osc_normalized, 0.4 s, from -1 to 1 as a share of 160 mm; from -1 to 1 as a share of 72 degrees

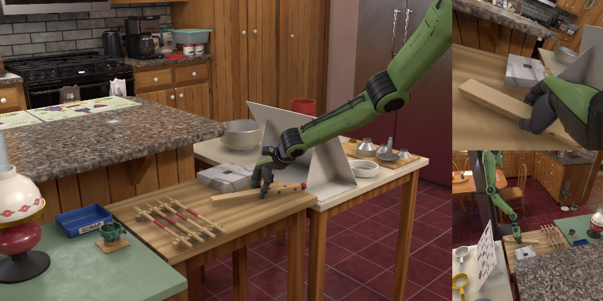R 404 -593 19, 26 3 -97, 7 -100 -1, 26, tips 15 25 124, 23 66 125, 5 66 125, -10 38 59. Base. Camera 821 654 602, -23 -92 -32, -97 25 -3

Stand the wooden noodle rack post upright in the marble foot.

[0.030, -0.052, 0.237, -0.058, 0.019, 0.068, 0.76, 0.000, 0.000, 0.000, 0.000, 0.000, 0.000, 0.000, 0.000, 0.000, 0.000, 0.000, 0.000, 0.000, 0.000, 0.000]
